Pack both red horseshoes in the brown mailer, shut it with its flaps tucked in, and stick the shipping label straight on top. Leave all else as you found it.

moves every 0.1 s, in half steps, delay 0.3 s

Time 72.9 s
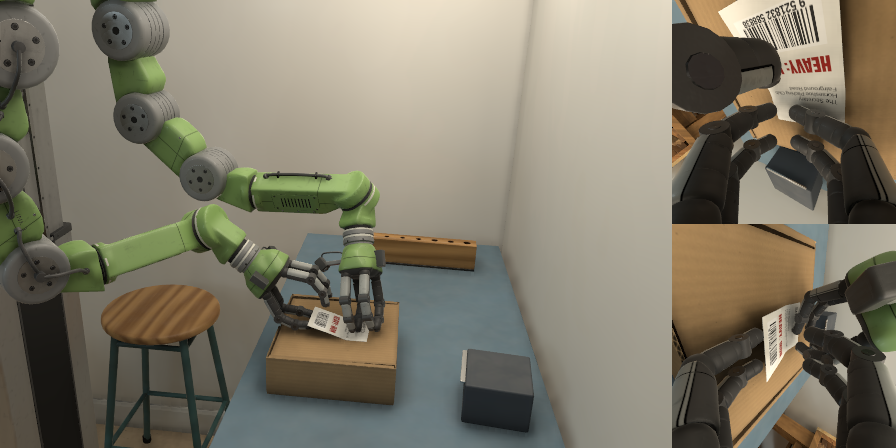C520 R495637511581557489557418493039t518472646i518528647m482528646r482471647e386599468 L518642504507582443540550577012t518512645i518485647m482485647r482515647e439587559

R504502501
R506502501
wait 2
Lt501531507
hold
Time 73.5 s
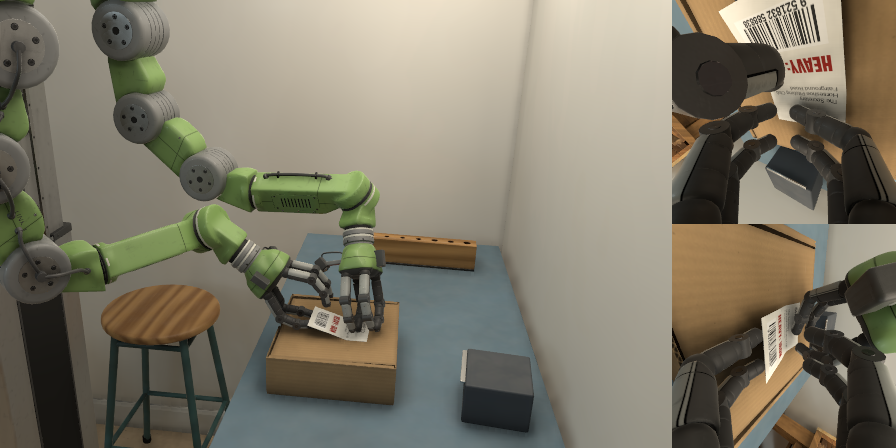C520 R496637511581557489557418493039t518472646i518528647m482528646r482471646e387599468 L518642504507582443540550577012t518512645i518485647m482485647r482515647e439587559

R491500502t500504500i500496500m500496500r500505500
R471498504t500503499i500495499m500495499r500505499
R454484495505498505500i500496499m500496499
R447460471515494515500t500498500i500501500m500501500r500499500 Lt500530507
R444442452522492525500t500495501i500505501m500505501r500495501 L497514505
R440434453525490529500t500495501i500507501m500507501r500494501 L497500504
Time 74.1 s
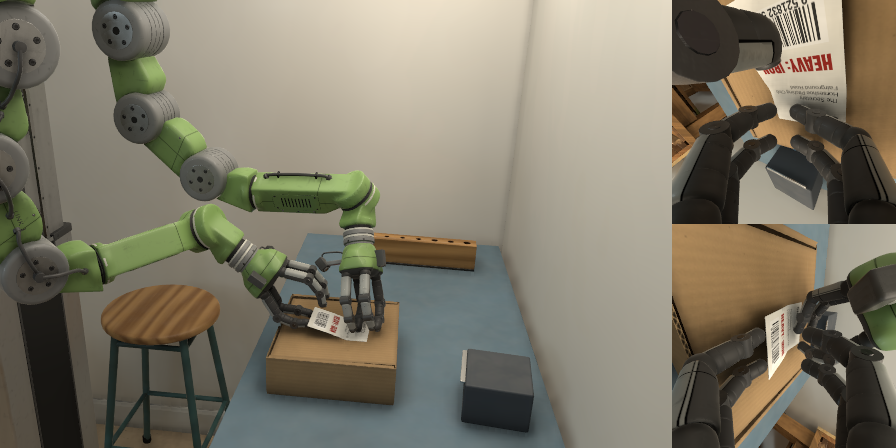C520 R491637512581558490557418493033t518475646i518524646m482524646r482475646e383598465 L518642504507582443540550577012t519512645i518485647m482485647r482515647e439587559

R436432463525490529500 L497490505
R432430470525490529500t500498500 L493488507t500526504
R435436477521492529500 L484494509t500519502
R445448481518492524500 L474500509t500513501
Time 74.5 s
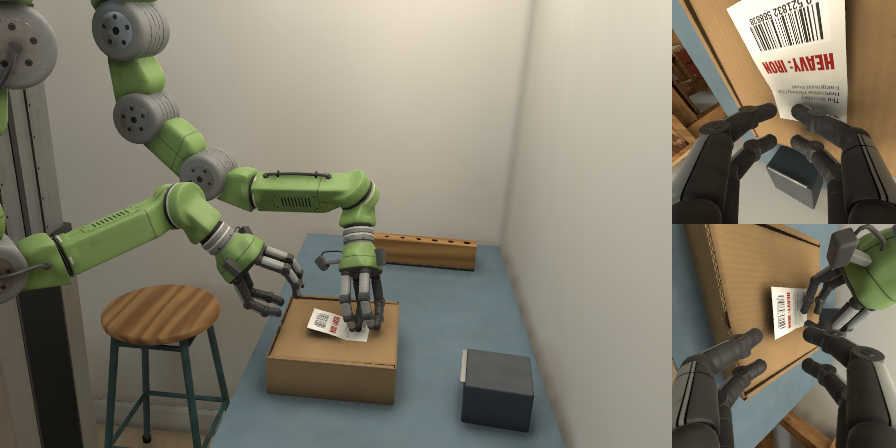C520 R476624503568573507573434484043t518470647i518529647m482529647r482471647e370593458 L518639504507582443540550577022t519522649i518485647m482485647r482515647e439586559

R460466486513494517500e483490515 L474504507t500507501
R479484494e494498509 L483506503t501502501
Re502500502 Lt501498500
R500498500 Lt502493499
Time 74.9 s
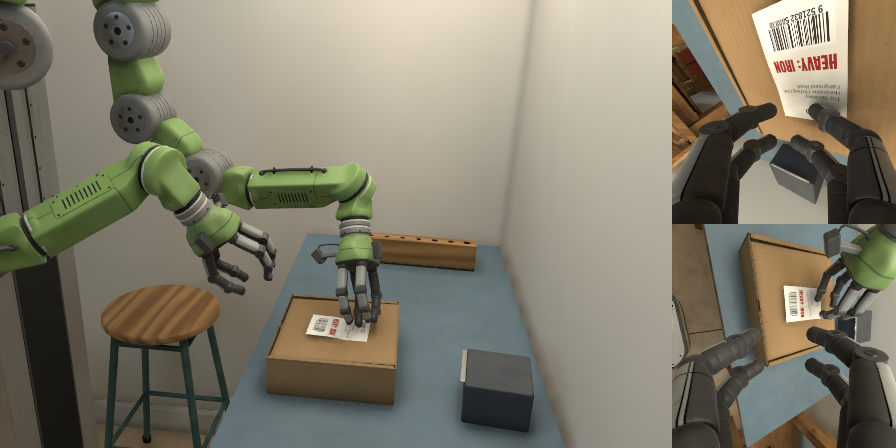C520 R465614499555581520583448480045t518469647i518530647m482530647r482470647e363589460 L515638505508582443540549577032t518533651i518485647m482485647r482515647e435588560

Lt501490498
Lt501490498
Lt500491498
R494500499 L496498501t500493498
